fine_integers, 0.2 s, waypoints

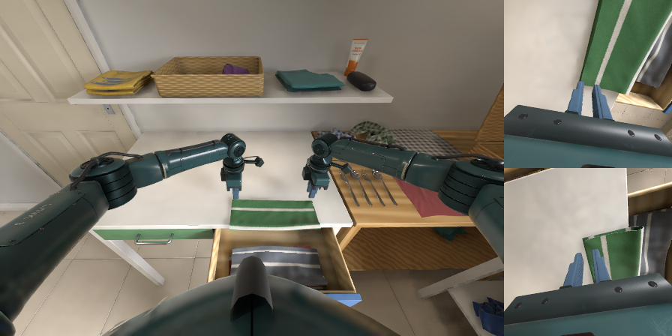R 538 -220 883, -4 -1 -100, -100 0 4, 18. L 532 58 885, -3 1 -100, -100 -2 3, 16. Base. Head 0 43. Camera 112 0 1403, 73 0 -68, 0 -100 0
53794,-21993,88292,22019,-21944,-260,1795,53209,5815,88516,22348,-21859,-414,1627,0,0,0,-4,7503

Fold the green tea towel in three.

52726,-21993,89486,22690,-22630,1318,2195,52242,5815,89609,23038,-22521,1183,2127,-4,7,0,22,7476
